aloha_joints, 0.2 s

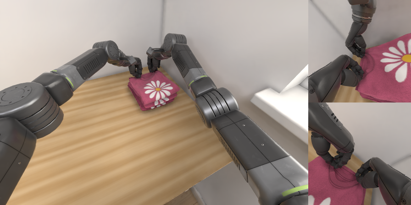R joints 83 5 -24 35 37 -66 -12, 774 -131 67, 4 8 -100, 92 38 7, 0, tips 15 47 122, 22 54 125, 4 52 124, -12 49 122, -27 51 109. L joints 96 0 -87 31 102 -46 -16, 735 -46 66, 5 -16 -99, -74 66 -14, 0, tips 15 -47 121, 21 -55 125, 4 -52 124, -12 -50 122, -28 -53 109. Torso joints 179. Base. Camera 166 -16 479, 67 -14 -73, -18 -98 3
[1.684, 0.001, -1.511, 0.542, 1.772, -0.799, -0.282, 0.00, 0.015, -0.047, 0.121, 0.021, -0.055, 0.125, 0.004, -0.052, 0.124, -0.012, -0.050, 0.122, -0.028, -0.053, 0.109, 1.450, 0.084, -0.425, 0.616, 0.645, -1.145, -0.212, 0.00, 0.015, 0.047, 0.122, 0.022, 0.054, 0.125, 0.004, 0.052, 0.124, -0.012, 0.049, 0.122, -0.027, 0.051, 0.109, 0.179, 0.000, 0.000, 0.000]

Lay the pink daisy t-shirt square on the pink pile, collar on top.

[1.692, -0.013, -1.502, 0.514, 1.780, -0.821, -0.294, 0.00, 0.017, -0.056, 0.117, 0.020, -0.045, 0.121, 0.004, -0.051, 0.123, -0.012, -0.051, 0.122, -0.028, -0.053, 0.109, 1.462, 0.080, -0.424, 0.601, 0.646, -1.145, -0.215, 0.00, 0.017, 0.058, 0.117, 0.020, 0.043, 0.121, 0.004, 0.050, 0.123, -0.012, 0.049, 0.122, -0.027, 0.051, 0.109, 0.179, 0.000, 0.000, 0.000]
